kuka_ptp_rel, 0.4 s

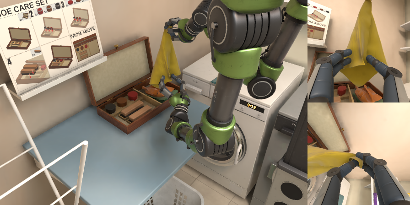R joints -30 6 138 -25 -112 35, 543 -117 1347, 93 -29 -22, 18 -17 97, 0, tips 0 -3 143, 12 1 147, -12 1 146. L joints -32 1 61 144 -60 -76, 520 -88 1125, 81 -31 50, -35 -94 0, 34, tips 0 26 145, 12 -24 146, -12 -25 146. Torso joints 839. Base. Camera -179 808 1815, 53 -61 -59, -75 -66 -1

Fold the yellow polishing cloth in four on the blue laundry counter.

L: GRIP(22.2)
L: SET_thumb({thumb_x 0.0, thumb_y -5.1, thumb_z 0.0})
L: SET_index({index_x 0.0, index_y 6.2, index_z 0.0})
L: SET_middle({middle_x 0.0, middle_y 5.5, middle_z 0.0})
